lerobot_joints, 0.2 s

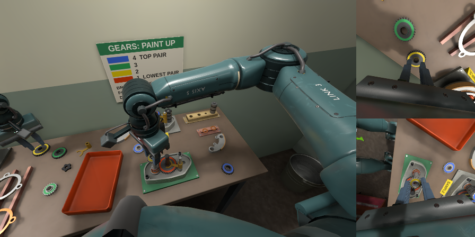R joints 93 20 -96 111 -89 85 -28, 359 -15 116, 0 0 -100, 87 49 0, 28. L joints 82 48 -94 64 -96 74 -132, 579 400 41, 11 6 -99, -52 85 0, 21. Torso joints 353. Base. Camera 109 -22 497, 70 -20 -69, -27 -96 0
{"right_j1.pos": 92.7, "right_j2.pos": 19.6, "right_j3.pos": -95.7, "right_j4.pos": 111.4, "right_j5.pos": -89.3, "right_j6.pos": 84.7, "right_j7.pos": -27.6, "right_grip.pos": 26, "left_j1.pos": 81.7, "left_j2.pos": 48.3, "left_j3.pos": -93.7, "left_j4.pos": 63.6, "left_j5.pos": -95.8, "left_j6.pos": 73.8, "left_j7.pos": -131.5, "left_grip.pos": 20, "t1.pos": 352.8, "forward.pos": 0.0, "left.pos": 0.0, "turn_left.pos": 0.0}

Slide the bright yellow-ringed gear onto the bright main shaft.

{"right_j1.pos": 92.2, "right_j2.pos": 19.9, "right_j3.pos": -96.0, "right_j4.pos": 111.4, "right_j5.pos": -90.0, "right_j6.pos": 84.0, "right_j7.pos": -27.9, "right_grip.pos": 0, "left_j1.pos": 81.7, "left_j2.pos": 48.3, "left_j3.pos": -93.7, "left_j4.pos": 63.6, "left_j5.pos": -95.8, "left_j6.pos": 73.8, "left_j7.pos": -131.5, "left_grip.pos": 20, "t1.pos": 352.8, "forward.pos": 0.0, "left.pos": 0.0, "turn_left.pos": 0.0}
